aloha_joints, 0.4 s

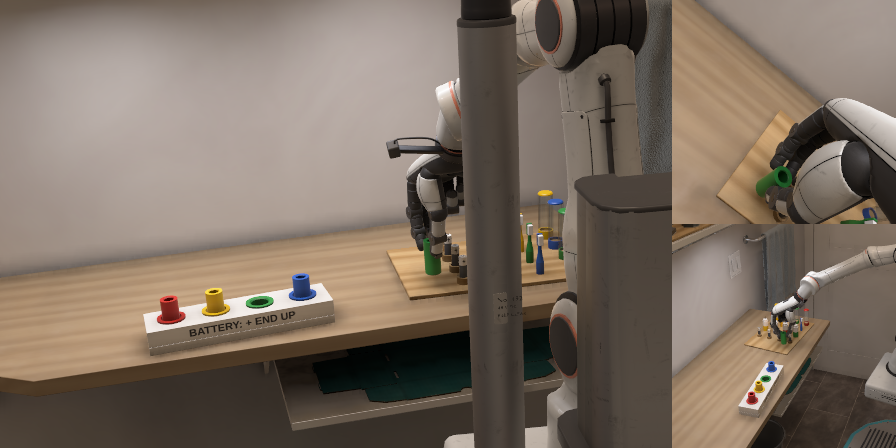R joints -12 2 116 -9 29 -5, 612 132 86, 0 0 -100, 98 18 0, 19, tips 22 47 177, 33 88 178, 9 87 178, -14 58 86, -30 58 77. Torso joints 407. Camera -914 320 639, 95 -2 -31, -4 -100 -8
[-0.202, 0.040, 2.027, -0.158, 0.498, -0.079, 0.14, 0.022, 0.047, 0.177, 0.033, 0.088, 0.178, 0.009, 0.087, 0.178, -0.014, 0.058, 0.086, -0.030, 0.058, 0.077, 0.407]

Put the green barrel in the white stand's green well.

[-0.330, -0.001, 1.964, -0.255, 0.624, -0.011, 0.03, 0.022, 0.056, 0.174, 0.033, 0.084, 0.177, 0.009, 0.081, 0.176, -0.014, 0.059, 0.081, -0.030, 0.059, 0.074, 0.407]
